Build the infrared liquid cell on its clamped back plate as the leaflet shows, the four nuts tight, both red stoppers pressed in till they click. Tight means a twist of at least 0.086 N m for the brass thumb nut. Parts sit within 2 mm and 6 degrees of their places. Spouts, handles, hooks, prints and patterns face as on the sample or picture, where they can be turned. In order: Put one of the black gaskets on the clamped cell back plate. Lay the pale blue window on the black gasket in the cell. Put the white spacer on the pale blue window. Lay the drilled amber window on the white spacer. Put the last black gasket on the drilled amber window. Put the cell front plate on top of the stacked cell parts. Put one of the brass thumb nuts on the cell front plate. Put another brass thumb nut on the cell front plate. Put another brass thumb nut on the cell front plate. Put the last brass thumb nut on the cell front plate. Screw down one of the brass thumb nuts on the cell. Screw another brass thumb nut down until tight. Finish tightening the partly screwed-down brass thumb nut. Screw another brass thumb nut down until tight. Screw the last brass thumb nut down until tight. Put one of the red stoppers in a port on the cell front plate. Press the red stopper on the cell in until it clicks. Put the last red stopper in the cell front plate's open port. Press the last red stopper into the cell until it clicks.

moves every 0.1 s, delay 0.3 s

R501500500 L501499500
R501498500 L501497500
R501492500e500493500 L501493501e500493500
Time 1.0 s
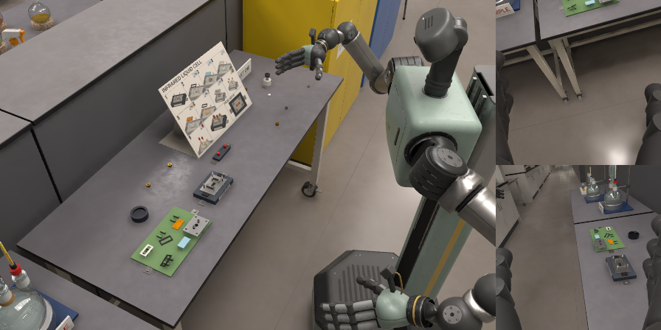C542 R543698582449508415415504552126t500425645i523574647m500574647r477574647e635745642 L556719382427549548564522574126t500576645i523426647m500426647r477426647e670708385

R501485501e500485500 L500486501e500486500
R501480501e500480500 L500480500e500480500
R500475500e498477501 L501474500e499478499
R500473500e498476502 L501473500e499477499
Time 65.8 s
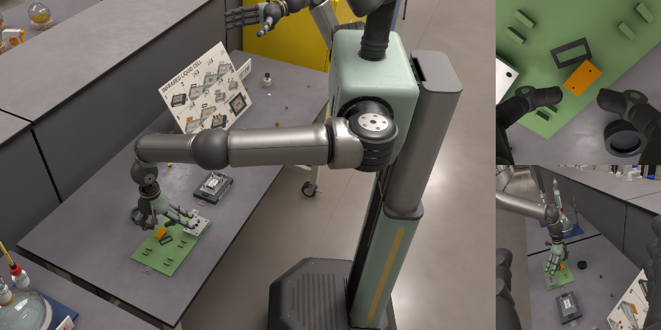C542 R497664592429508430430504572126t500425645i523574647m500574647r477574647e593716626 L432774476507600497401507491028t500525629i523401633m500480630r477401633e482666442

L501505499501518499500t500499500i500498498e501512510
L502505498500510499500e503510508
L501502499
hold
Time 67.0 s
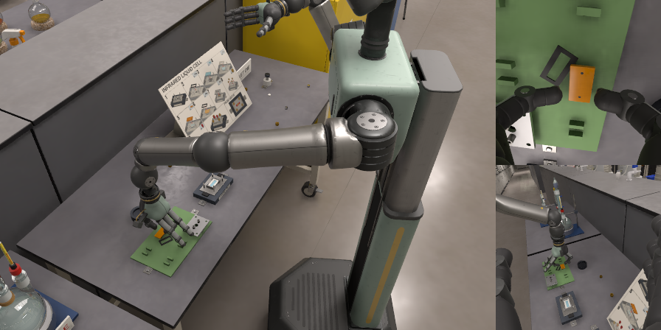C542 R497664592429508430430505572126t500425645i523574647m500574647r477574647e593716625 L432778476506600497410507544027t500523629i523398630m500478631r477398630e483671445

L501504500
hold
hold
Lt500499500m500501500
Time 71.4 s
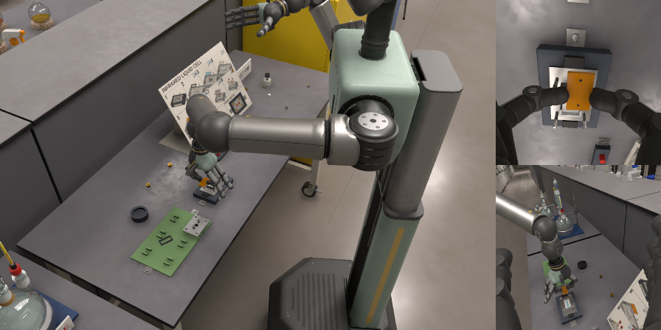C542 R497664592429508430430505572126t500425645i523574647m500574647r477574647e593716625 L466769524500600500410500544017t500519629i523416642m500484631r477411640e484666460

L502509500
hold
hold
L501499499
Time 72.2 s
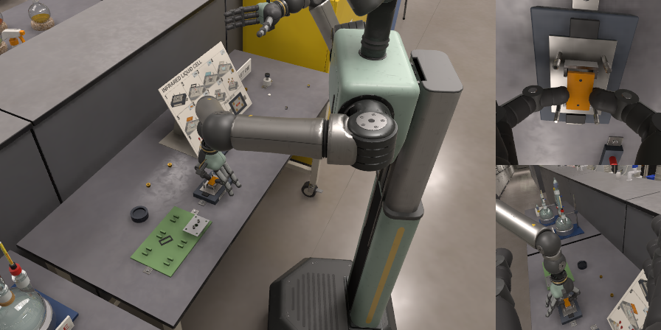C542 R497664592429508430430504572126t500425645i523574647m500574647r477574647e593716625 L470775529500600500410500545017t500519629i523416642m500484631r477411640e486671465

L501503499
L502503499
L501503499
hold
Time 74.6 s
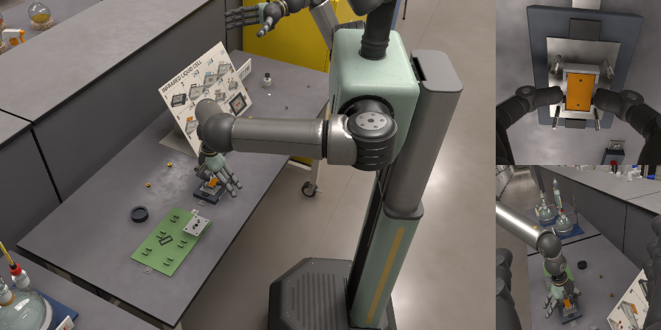C542 R497664592429508430430505572126t500425645i523574647m500574647r477574647e593716625 L470777529501600501410501545026t500523629i523405635m500479631r477408638e486672465

L501497498i500496496r500496496
L501494499t500503500i500496496m500497500r500496496
L501488499500499500500t500506500m500493500r500499499
L499483497500492500500t500509500i500498498m500491500
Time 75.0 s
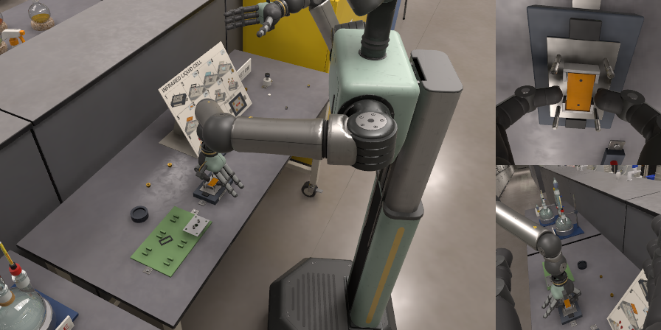C542 R497664592429508430430505572126t500425645i523574647m500574647r477574647e593716625 L470777529501600501410501545027t500523629i523401633m500479631r477401632e486672465

L497480493500480500500
L494483486499470500500i500498498
L489487480499463500500e496493485
L487491476500459499500e496492480
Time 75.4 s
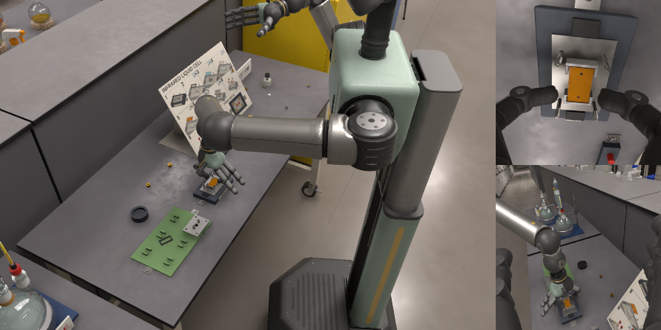C542 R497664592429508430430505572126t500425645i523574647m500574647r477574647e593716625 L470773529501600501408501540037t500528629i523401633m500473631r477397629e485670464

L487494475500459500500i500495496e496493481
L487497475499459500500e498496482
L487498475499459499500e499503481
L487499475500458499500e498502482
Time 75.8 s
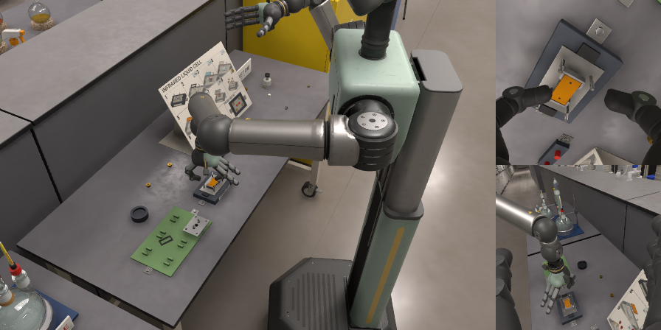C542 R497664592429508430430504572126t500425645i523574647m500574647r477574647e593716625 L465767521501600501401501489046t500532629i523403634m500469631r477398629e483667456

L488500476500459500500i500498498e498498485
L487499476499459500500e500502484
L488499476499459500500e500498486
L488500476499459500500i500498498e500499487
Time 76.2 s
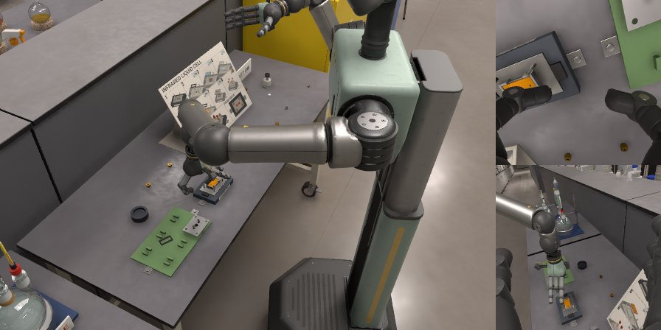C542 R497664592429508430430505572126t500425645i523574647m500574647r477574647e593716625 L460766511501600501426501433046t500533629i523399631m500469631r477398629e482667447

L487499477500459500500i500497497e501503484
L488500477500459500500e501505485
L488500476499459500500e501499488
L488499477499460500500e502500488
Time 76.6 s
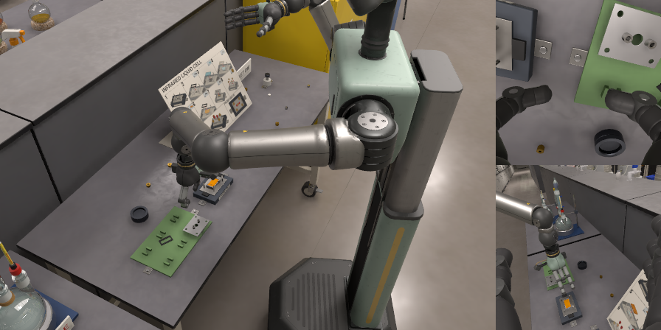C542 R497664592429508430430504572126t500425645i523574647m500574647r477574647e593716625 L454766501500600500479500402046t500533629i523400631m500469631r477398629e482666440

L488499477500460500500e501503488
L488500476500459500500e501498489
L487499475500458500500e501499489
L488500476500460500500e501505490
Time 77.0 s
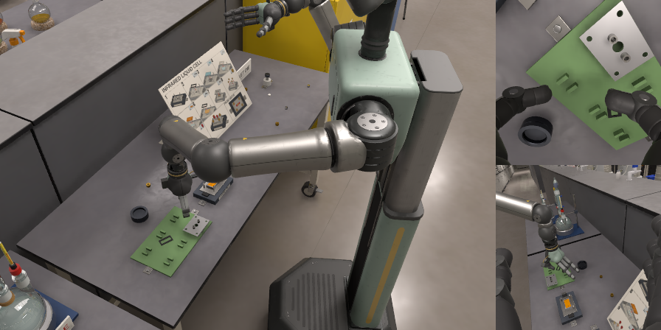C542 R497664592429508430430505572126t500425645i523574647m500574647r477574647e593716625 L448766491500600500539500408046t500533629i523399631m500469631r477398629e483667433

L488503475499459500500
L488507476499459500500
L488512477500459501500
L491516481500462501500
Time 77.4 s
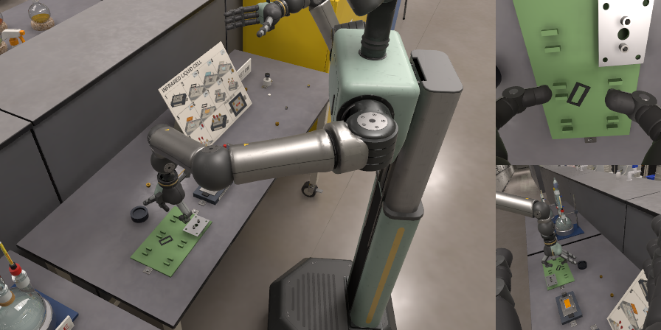C542 R497664592429508430430504572126t500425645i523574647m500574647r477574647e593716625 L442767481501600500585500448046t500533629i523399631m500469631r477398629e484668427

L495518487500466500500
L498518493500474500500
L499515497500484501500
L501509499500492501500
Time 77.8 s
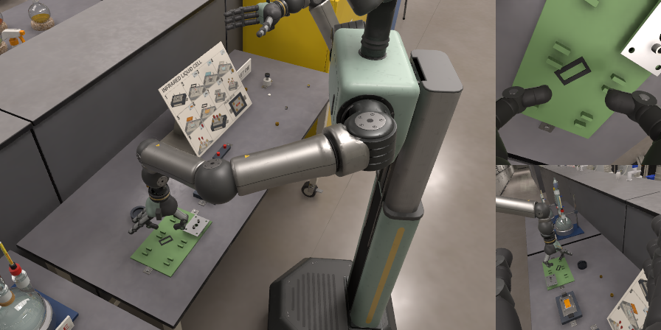C542 R497664592429508430430505572126t500425645i523574647m500574647r477574647e593716625 L437772472500600500600500506046t500533629i523399631m500469631r477398629e486674424

L502503499
hold
L500499499500500500500
hold
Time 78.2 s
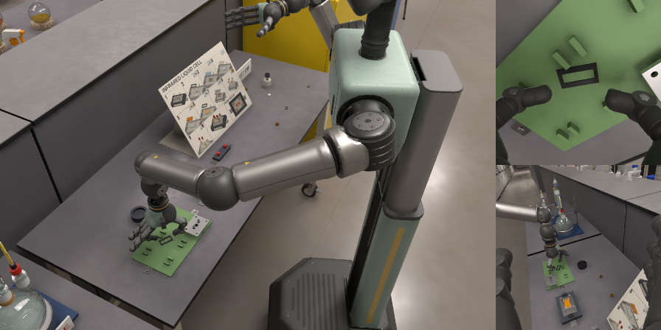C542 R497664592429508430430505572126t500425645i523574647m500574647r477574647e593716625 L436778470500600500594500533046t500533629i523399631m500469631r477398629e487680424

L501499499
L501500499
L500503499
L500504499
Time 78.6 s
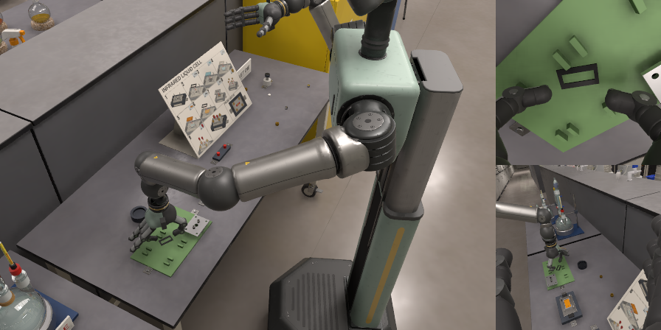C542 R497664592429508430430505572126t500425645i523574647m500574647r477574647e593716625 L436778470500600500594500534046t500533629i523399631m500469631r477398629e486680425

L501505499
L501505500
L501505500
L500504499
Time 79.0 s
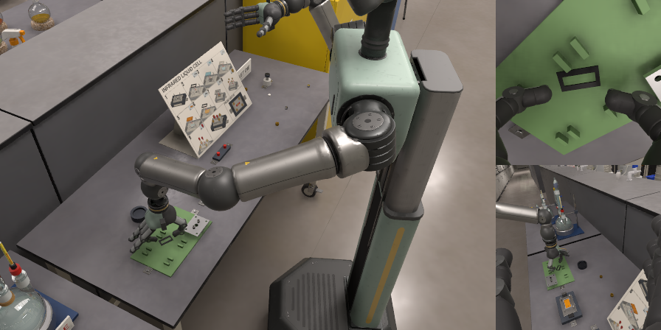C542 R497664592429508430430505572126t500425645i523574647m500574647r477574647e593716625 L436780470500600500594500534046t500533629i523399631m500469631r477398629e487680425

L501504499
L501504500
L501504500
L501503499
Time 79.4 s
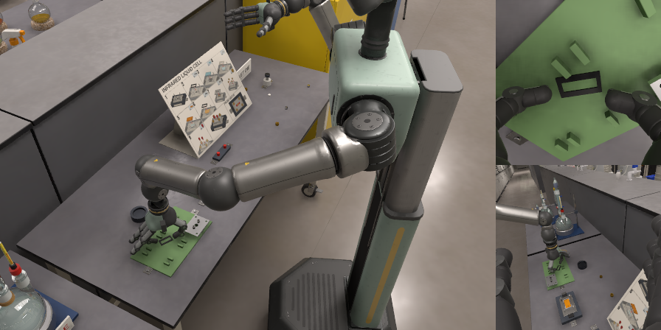C542 R497664592429508430430505572126t500425645i523574647m500574647r477574647e593716625 L436782470500600500594500534046t500533629i523399631m500469631r477398629e487682426

L501499499
hold
hold
hold
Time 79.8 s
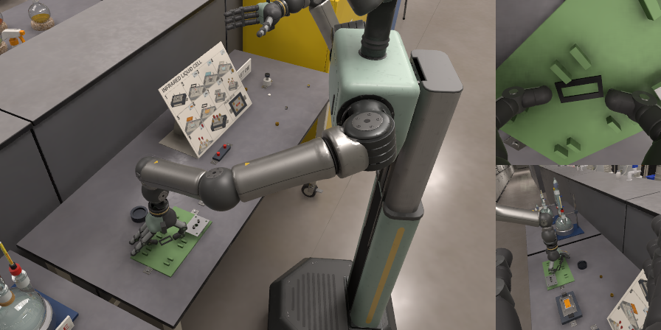C542 R497664592429508430430504572126t500425645i523574647m500574647r477574647e593716625 L436784471500600500594500534046t500533629i523399631m500469630r477398629e487683427

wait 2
Li500498498m500501500
Lt500497500m500504500
Lm500505500
Lt500494500m500505500
Lt500494500m500505500
Lm500505500
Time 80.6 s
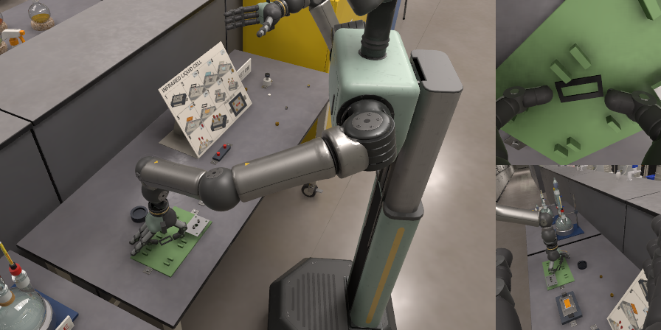C542 R497664592429508430430505572126t500425645i523574647m500574647r477574647e593716625 L436783471500600500594500534043t500532629i523400632m500471631r477398629e487682427

Lt500501500m500501500
Lt500499499i500498498m500503498r500502501
Lt500498499i500502501m500505498r500505505
Lt500497499i500504503m500505498r500506505
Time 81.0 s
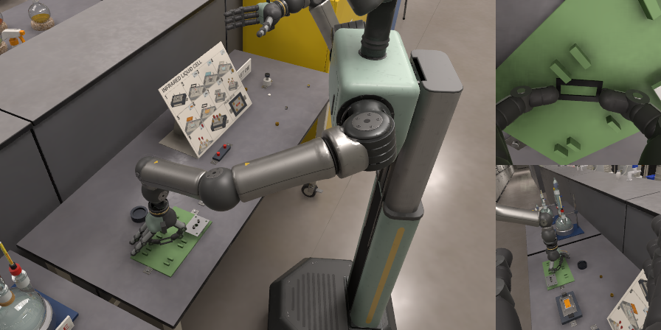C542 R497664592429508430430505572126t500425645i523574647m500574647r477574647e593716625 L436783471500600500594500534034t500527629i523400632m500475631r477398629e487682427

Li500504503r500506505
L501500499i500502501r500506505
Lr500506505
L502499499500500500500i500499499r500506505
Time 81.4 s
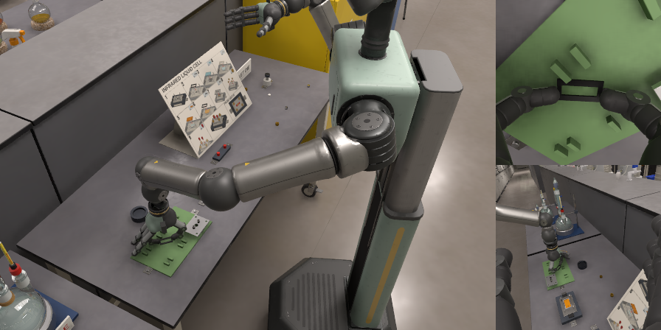C542 R497664592429508430430505572126t500425645i523574647m500574647r477574647e593716625 L436783471500600500594500534034t500528629i523406636m500476630r477401632e487682427

L502497499
L501496499
L501495499
L501493499
L501493499
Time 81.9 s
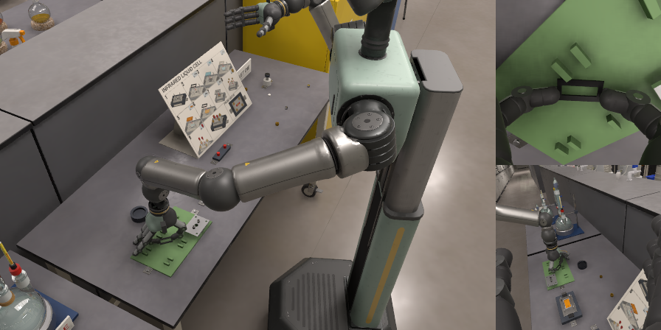C542 R497664592429508430430505572126t500425645i523574647m500574647r477574647e593716625 L436783471499600500594501533034t500528629i523411640m500476630r477404635e487682426

L501495499
hold
hold
L501496499500502500500
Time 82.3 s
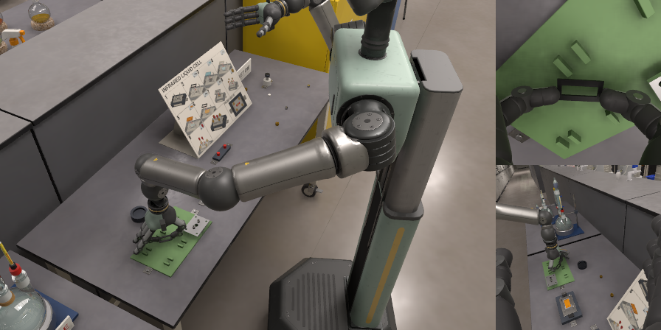C542 R497664592429508430430505572126t500425645i523574647m500574647r477574647e593716625 L435780471500600500594500533034t500528629i523411640m500476630r477408638e487681426

L501492499500506500500
L501492499500513500500
L501494499501519500500
L500494500501524500500
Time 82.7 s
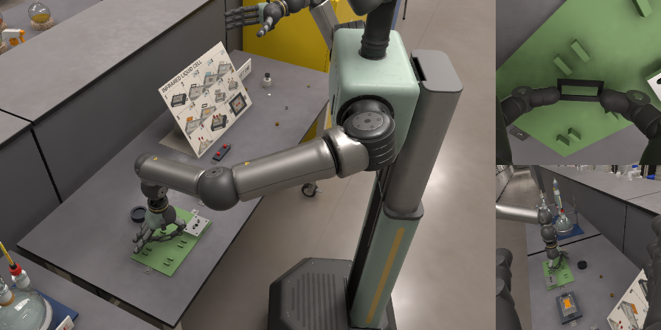C542 R497664592429508430430505572126t500425645i523574647m500574647r477574647e593716625 L436780471500600500595500532034t500528629i523411640m500476630r477408638e487681426

L500494500501527500500
L500495501501528500500
L499495502501528500500
L498495503501529500500e496489509
